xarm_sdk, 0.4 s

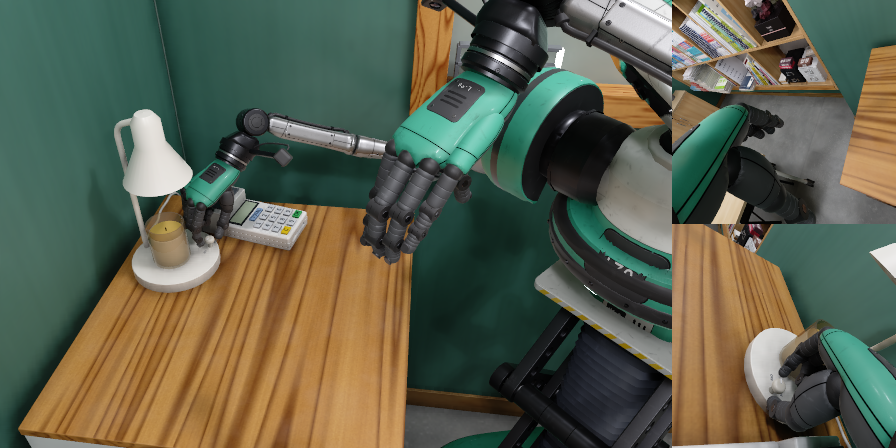R 438 -578 42, 18 2 -98, 96 20 18, 14, tips 15 27 124, 15 68 125, 6 43 74, -10 40 66, -21 39 60. L 423 -82 377, 0 0 -100, -100 0 0, 96, tips 15 12 123, 21 -106 124, 4 -106 125, -13 -107 122, -28 -104 102. Camera 755 223 707, -48 -63 -61, -79 61 -1
right.set_servo_cartesian([438.4, -577.8, 42.5, 169.4, 0.9, 101.7])
right.set_gripper_position(122)
right.move_thumb(15.2, 26.8, 124.0)
right.move_index(15.2, 67.6, 125.3)
right.move_middle(6.2, 43.4, 74.4)
right.move_ring(-9.9, 40.0, 66.1)
right.move_little(-21.3, 39.1, 60.0)
left.set_servo_cartesian([422.9, -82.4, 377.1, -179.9, 0.0, -90.0])
left.set_gripper_position(850)
left.move_thumb(15.1, 12.0, 123.1)
left.move_index(21.1, -105.7, 124.2)
left.move_middle(4.0, -106.2, 125.3)
left.move_ring(-12.5, -106.9, 121.5)
left.move_little(-28.1, -104.4, 102.2)

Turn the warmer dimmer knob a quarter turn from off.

right.set_servo_cartesian([438.4, -577.9, 42.5, 169.4, 0.9, 101.7])
right.set_gripper_position(53)
right.move_thumb(15.2, 30.6, 124.0)
right.move_index(15.8, 60.1, 125.4)
right.move_middle(6.1, 43.5, 74.8)
right.move_ring(-9.9, 40.0, 66.4)
right.move_little(-21.5, 39.1, 59.8)
left.set_servo_cartesian([422.8, -82.4, 377.1, -179.9, 0.0, -90.0])
